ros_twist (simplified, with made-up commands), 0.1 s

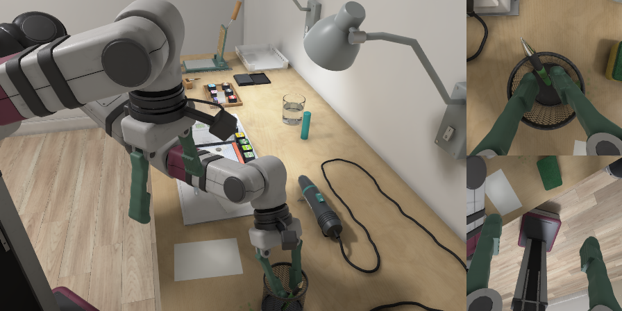R 522 76 341, 0 0 -100, 0 -100 0, 100. L 665 202 84, 43 -28 -86, -50 -86 3, 17. Camera 807 -214 666, -44 70 -56, 85 53 0

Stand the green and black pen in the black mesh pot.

right_twist: {linear: {x: 0.000, y: 0.000, z: 0.000}, angular: {x: 0.00, y: 0.00, z: 0.00}}
right_gripper: {position: 0.100}
left_twist: {linear: {x: 0.000, y: 0.000, z: 0.000}, angular: {x: 0.00, y: 0.00, z: 0.00}}
left_gripper: {position: 0.020}
